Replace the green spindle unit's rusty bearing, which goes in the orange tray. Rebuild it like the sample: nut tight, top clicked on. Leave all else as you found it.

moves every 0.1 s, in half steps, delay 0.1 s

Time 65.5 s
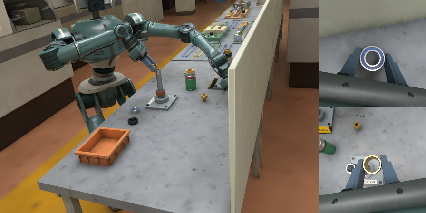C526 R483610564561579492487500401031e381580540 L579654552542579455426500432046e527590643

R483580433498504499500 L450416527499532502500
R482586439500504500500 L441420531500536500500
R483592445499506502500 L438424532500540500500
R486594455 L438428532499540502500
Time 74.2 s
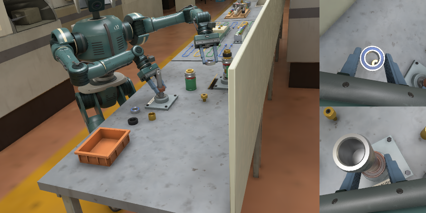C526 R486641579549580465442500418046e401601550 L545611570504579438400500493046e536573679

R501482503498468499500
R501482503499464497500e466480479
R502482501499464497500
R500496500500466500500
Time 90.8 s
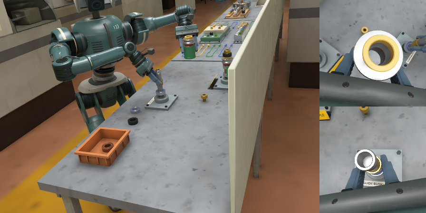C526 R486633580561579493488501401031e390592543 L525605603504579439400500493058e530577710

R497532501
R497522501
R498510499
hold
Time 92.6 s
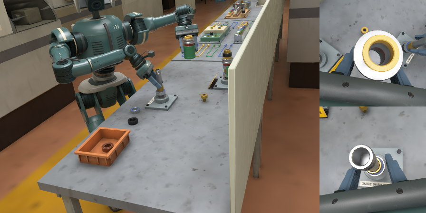C526 R486632579561578492488500401048e389593543 L525605603504579439400500493058e530577710

R498408499502498501500
R488416493
R472432484500496500525
R447480472500490500500
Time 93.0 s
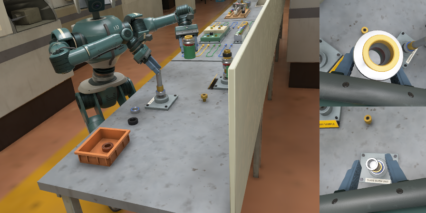C526 R485614579561579493488500401048e389583543 L525605603504579439400500493058e530577710

R426530460500486500500
R422562456500484500500
R426574460500482500500
R430582465500480500500
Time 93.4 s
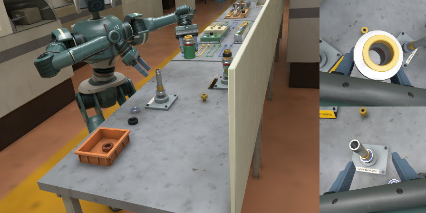C526 R472616572562579498497500400073e372586539 L525605603504579439400500493058e530577710

R435586468500480500500e407538507
R449590473500482500500e425532510
R461590480499486502500
R475574488499490502500
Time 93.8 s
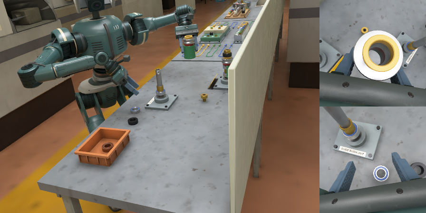C526 R459634565562578507512500401073e353595540 L525605603505579439400500493058e530577710

R489550496
R496534500500498500500
R498522499
R500510500
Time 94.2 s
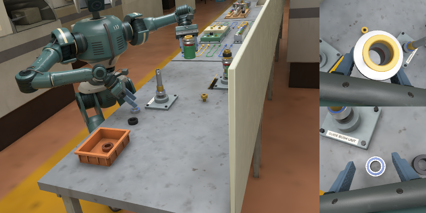C526 R455646564561579510517500401073e348600542 L525605603504579439400500493058e530577710

hold
hold
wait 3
R500498500
hold
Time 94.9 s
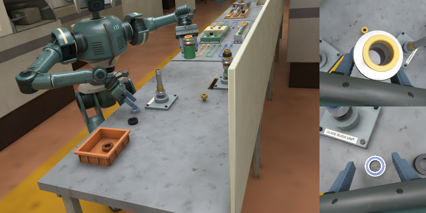C526 R455648564561579510517500401073e348601542 L525605603504579439400500493058e530577710

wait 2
R500508500500500500492
R500518500500500500488
R500530500
R500534500
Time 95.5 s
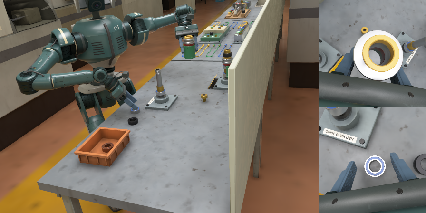C526 R456649563561579510517500401064e349602542 L525605603504579439400500493058e530577710

R499528502
R500520500500500500460
R500510500500500500460
R500504500500500500460
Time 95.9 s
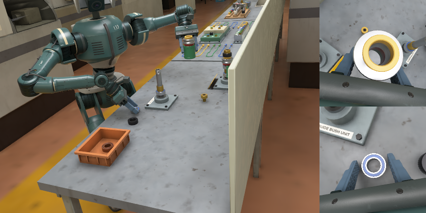C526 R456655563561579510517500401053e349605542 L525605603504579439400500493058e530577710

R497500501500500500490
R497498501500500500490
R500488500500500500490
R502470501500502500500
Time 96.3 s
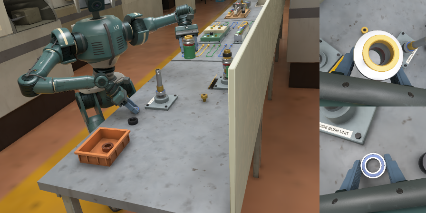C526 R456655564561579510517500401046e349605543 L525605603504579439400500493058e530577710

R502442501500504500500
R504420500500506500500e508462491
R511402501500510500500e514452487
R517396507500512500500
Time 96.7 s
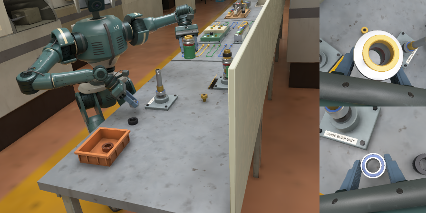C526 R456645564561579509514500401046e349600541 L525605603504579439400500493058e530577710

R524396511501514498500
R531400515501514498500
R543404522500516500500
R553412528500516500500
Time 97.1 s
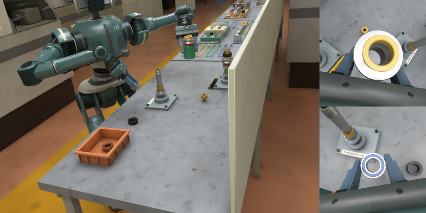C526 R460623566562579503504500400046e356591539 L525605603505579439400500493058e530577710

R564430536500514500500e590452503
R574446540500514500500e599452512
R579466543500512500500
R575484542501508498500
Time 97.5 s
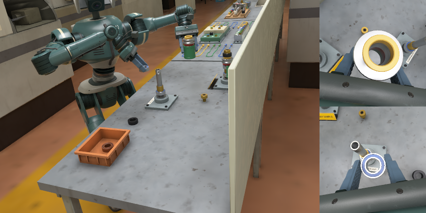C526 R474608573561579496493500400046e376580539 L525605603505579439400500493058e530578710

R556500532499506497500
R533512519
R514516508
R502516504500500500500
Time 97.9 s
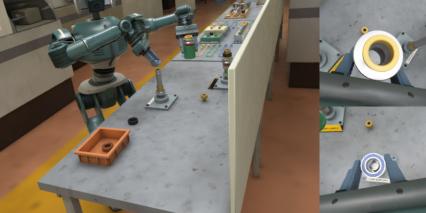C526 R486607579561579493488500401046e390578543 L525605603504579439400500493058e530578710

hold
hold
R498500499
hold
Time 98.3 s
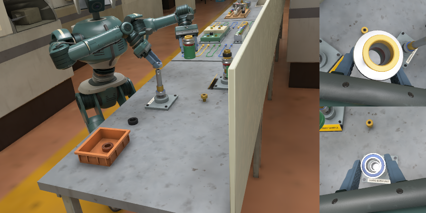C526 R487609580561579493488500401046e391579543 L525605603504579439400500493058e530578710

hold
hold
R500506500
R500514500
R500520500
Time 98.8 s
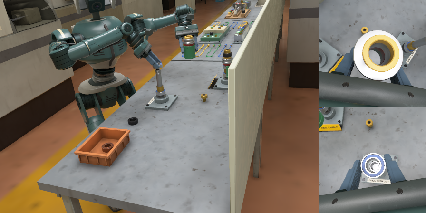C526 R487610580561579493488500401046e391580543 L525605603504579439400500493058e530578710

R500524500
R498538499
R498552499
R500562500
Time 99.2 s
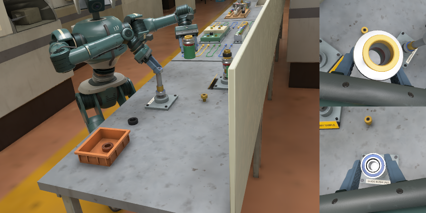C526 R487617580561579493488500401046e391583543 L525605603505579439400500493058e530578710

R500560500
R500548500
R497534501
R499526502
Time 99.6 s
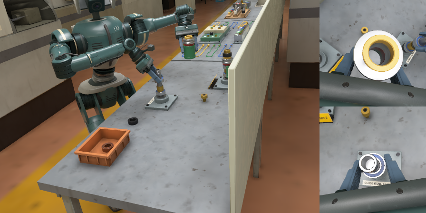C526 R487628580561579493488500401046e390590543 L525605603504579439400500493058e530578710

R498530499
R498536499
R498538499
R498536499
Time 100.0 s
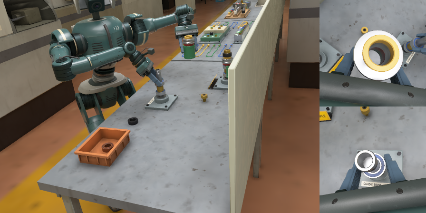C526 R487632580562578493488500401046e389592543 L525605603505579439400500493058e530578710

R498532499
R498532499
hold
hold
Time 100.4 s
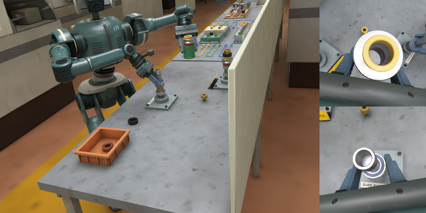C526 R487632580564577492488500401046e389594543 L525605604505579439400500493058e530578710

R498524499
R498516499
R498510499
R500502500502500505517
hold
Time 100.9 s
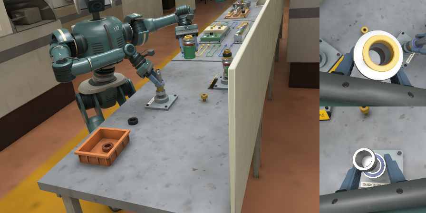C526 R487633580562578493488500401046e389594543 L525605603504579439400500493058e530578710

R500498500
hold
hold
hold
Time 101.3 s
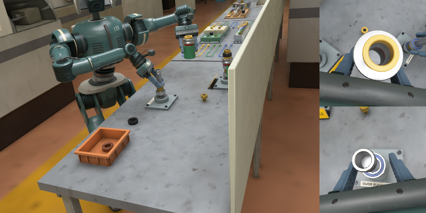C526 R487633580561579493488500401063e390593543 L525605603504579439400500493058e530578710

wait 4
R500498500
R500488500e501482498
R500472500e503476499
R500448500
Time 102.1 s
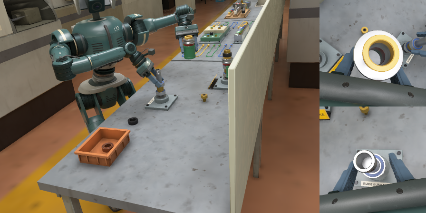C526 R487631579561579493488500401063e390592543 L525605603504579439400500493058e530578710

R499428502
R499418502
R497416498499500502509
R486426480496494507500
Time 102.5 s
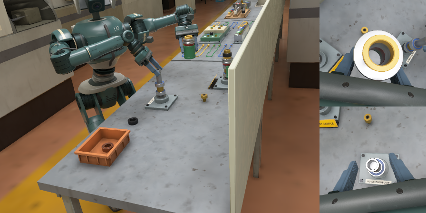C526 R487616580561579493488500401063e390584543 L525605603504579439400500493058e530578710

R472446461495488513500 L497496501
R459484442492482518500 L490492494498500499500
R452520434489478524500 L478488485
R451538436491476525500 L455486470
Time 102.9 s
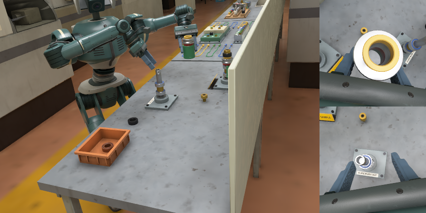C526 R480608570553585494498494400072e386577542 L524604602505579439400500492058e530578710

R455542442491474525500 L435486456
R458544449491474525500 L420488446
R462544453491474525500 L415490443e510450418
R464544454493474524500 L413492442e505450411
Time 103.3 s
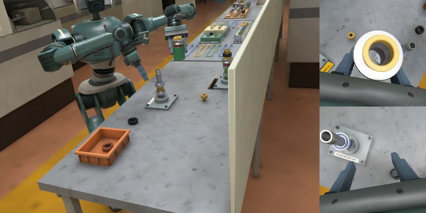C526 R471617558538593496518488402072e380580540 L509602593505579439400500493058e533572698

R462546453495474525500 L413492442e497450404
R462548453495474525500 L415496443e491456403
R463548456496474523500 L426498449e485462413
R463552456499474522500 L447502463
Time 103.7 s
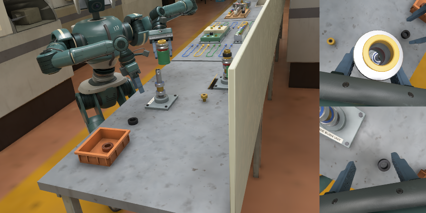C526 R463627548521598498539490408072e378582540 L491602580505579439400500493058e532561678

R463558456499474522500 L466506479
R463564456499474522500 L484510491
R468566459501476519500 L496512500
R478556474500484512500
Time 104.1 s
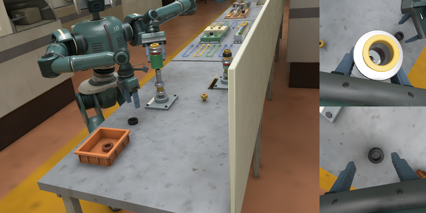C526 R456640538505600500557497418072e378586540 L484604576504579439400500493058e530558668

R489540487499492506500 L502500501
R496526495
R500518500
L499498502
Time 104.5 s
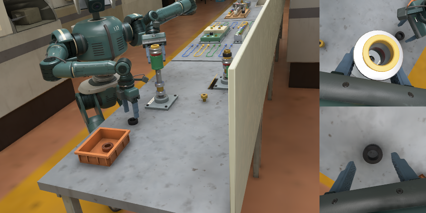C526 R453648536500600500561500421072e378590540 L485605576504579439400500493058e530559668

R500502500500500500500
hold
hold
R499508502500500500492 L500506500
R499520502500500500488 L500518500
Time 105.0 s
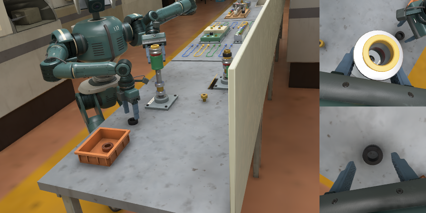C526 R453649536500600500562500421072e378590540 L485605576504579439400500493058e530559668

R500532500 L500532500
R501534498 L499540502
R500530500 L499540502
R499520502500500500460 L500532500e503510495
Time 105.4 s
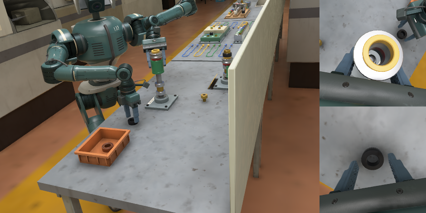C526 R454654536500600500561500421060e379593540 L485612576504579439400500493058e531562666

R499510502500500500460 L499524502e500504496
R498504499500500500460 L499514502
R500502500500500500490
R500500500500500500490 L500500500
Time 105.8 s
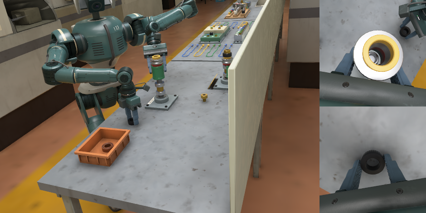C526 R454657536500600500562500421045e379594540 L485618576504579439400500493058e532563665

R500494500500500500490
R500488500500498500500
R500476500500490500500
R498464499500476500500
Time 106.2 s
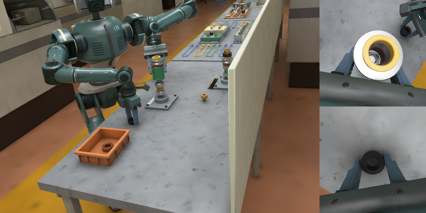C526 R454656536500600500562500422045e379594540 L485618576504579439400500493058e532564665

R498442499500450500500
R497426501500424500500
R495418502501406498500
R492424502503398499500
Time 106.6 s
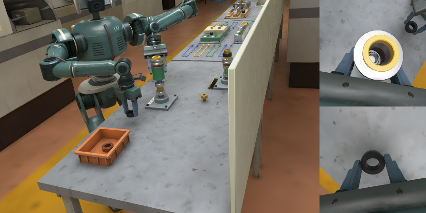C526 R453645535500600500585500448045e378588540 L485618576504579439400500493058e532564665

R488426500503396499500
R487430499500396500500
R482430499501394498500
R477430501501396498500e479468500
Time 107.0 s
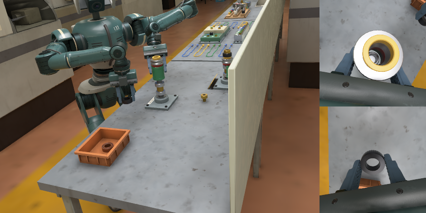C526 R451629536500600500598500520045e376581539 L485618576504579439400500493058e532564665

R465430501501402498500e470468499
R459434500500410500500e468472500
R462452499500434500500e470484499
R470472499500462500500e475490500
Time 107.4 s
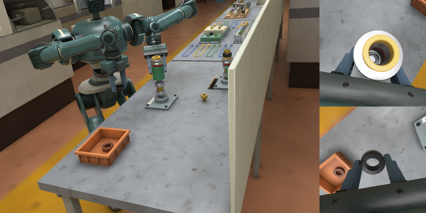C526 R444615536500600500560500580045e370575539 L485618576504579439400500493058e532564665

R484490500500484500500
hold
hold
R500498500
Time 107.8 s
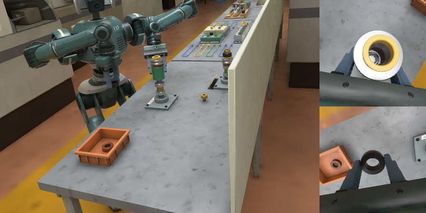C526 R440611536500600500545500589045e367574539 L485618576504579439400500493058e532564665

hold
L499498502
L501502503
L501508503
L499512502
L500516500
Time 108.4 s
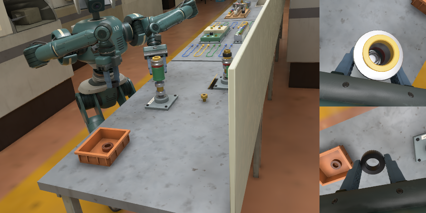C526 R440611535500600500545500589045e367574539 L485619576504579439400500493058e532564665

L500520500
L499522502
L499522502
L499522502
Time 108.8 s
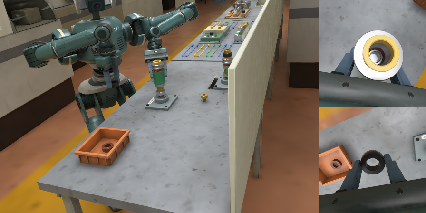C526 R440611535500600500545500589045e367574539 L485624576504579439400500493058e533567664

L499526502
L499532502
L499534502e499512490
L499536502e499512490
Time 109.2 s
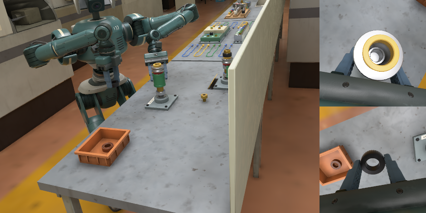C526 R440611536500600500545500589045e367574539 L485628576505578438400500493058e533569664

L499538502e500516491
L499542502502500501500e500524488
L499544502e500522488
R500500500 L499542502
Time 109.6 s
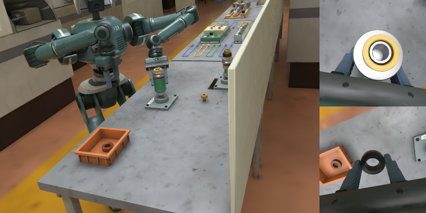C526 R440611536500600500545500589045e367574539 L485634576505578438400500492058e533572662

L499538502
L499528502
L499522502
hold
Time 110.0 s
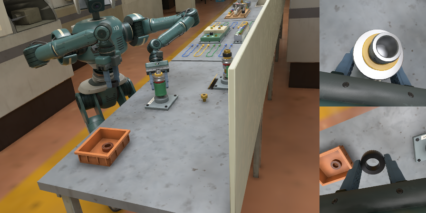C526 R440611536500600500545500589045e367574539 L485638576505578437400500493058e533575661

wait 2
L499516502
L499512502
L499506502
L500502500503500499517
hold
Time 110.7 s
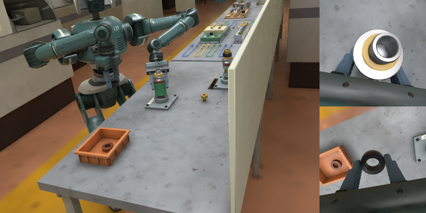C526 R440611536500600500545500589045e367574539 L485638576505578438400500493058e533575662

L500502500502500501500
hold
hold
hold
